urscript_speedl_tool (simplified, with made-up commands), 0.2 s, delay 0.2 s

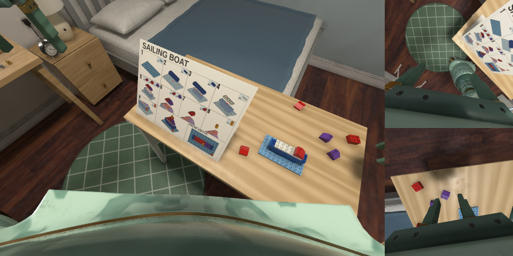R 551 424 139, 0 100 0, -46 0 -89, 42. L -334 180 294, 0 100 0, 100 0 -5, 110. Base. Camera 561, -2 88 47, 100 2 0

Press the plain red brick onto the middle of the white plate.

right: speedl(in_tool([0.030, -0.142, 0.078, 0.00, 0.01, -0.23]), a=5)
right: rq_move(154)
left: speedl(in_tool([-0.005, -0.004, 0.003, 0.01, 0.00, -0.01]), a=5)
left: rq_move(0)
set_base([0.000, 0.000, 0.00])
